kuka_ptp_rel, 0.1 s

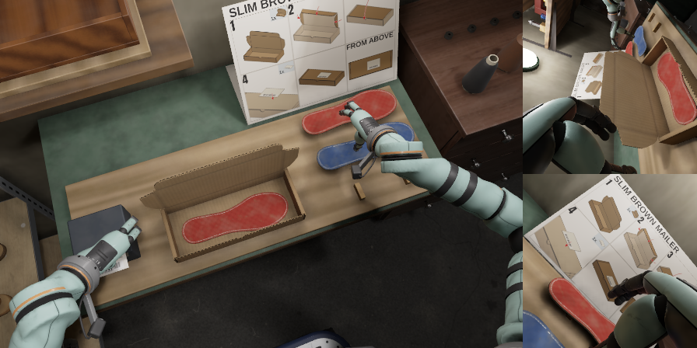R joints 45 56 -35 103 49 -74 72, 607 -268 102, 29 -1 -96, 96 -2 29, 76, tips 13 -5 105, 18 84 106, 3 84 106. L joints 36 67 -6 116 104 -77 -6, 504 261 214, 42 -1 -91, -43 88 -21, 43, tips 13 -11 104, 18 -67 105, 4 -67 105. Torso joints 257. Base. Camera 244 88 993, 35 -13 -93, -36 -93 0

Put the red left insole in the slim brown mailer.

R: PTP_REL {A1 1.36, A2 -0.77, A3 -0.27, A4 -4.72, A5 -0.43, A6 3.79, A7 -3.55}
R: GRIP(75.5)
